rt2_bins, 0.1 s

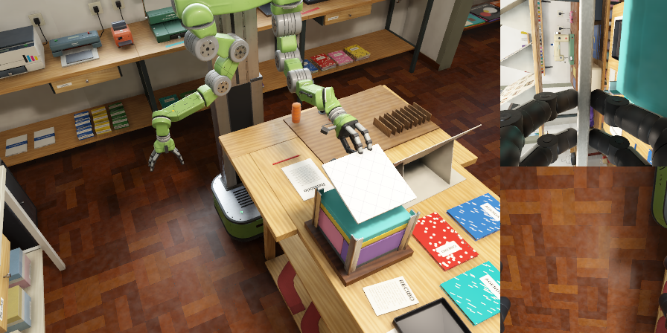R 128 -474 806, 2 -13 -99, 0 99 -13, 126, tips 18 -74 147, 18 74 147, -18 74 147, -18 -74 147. L 808 107 1202, 97 0 -22, -22 0 -97, 5, tips 19 11 146, 18 -10 146, -18 -11 146, -18 11 145. Base. Camera 1530 -565 2070, -67 25 -70, 40 92 -6

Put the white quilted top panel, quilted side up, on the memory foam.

0 128 128 128 128 128 128 0 128 128 128 128 128 128 128 128 128 128 128 128 128 127 122 128 128 128 255 128 128 128 128 128 128 128 128 128 128 128 128 128 128 128
